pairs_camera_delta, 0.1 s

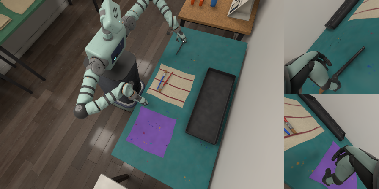R 2 62 1101, 10 41 91, 89 37 -27, 17, tips 14 19 91, 14 60 92, 5 37 63. L 338 -455 1351, 10 41 90, -87 -41 28, 17, tips 14 -19 91, 14 -60 91, 5 -36 62. Base. Camera 1117, -10 -41 -91

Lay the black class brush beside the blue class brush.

R: position x=+1 y=+0 z=+0 thumb thumb_x=+0 thumb_y=+0 thumb_z=+0 index index_x=+0 index_y=+0 index_z=+0 middle middle_x=+0 middle_y=+0 middle_z=+0 | L: position x=+7 y=-1 z=+19 rotation rx=+0.1 ry=+0.0 rz=-0.1 grip=+1 thumb thumb_x=+0 thumb_y=+0 thumb_z=+0 index index_x=+0 index_y=+0 index_z=+0 middle middle_x=+0 middle_y=+0 middle_z=+0 | base forward=+0 left=+0 turn_left=+0.0
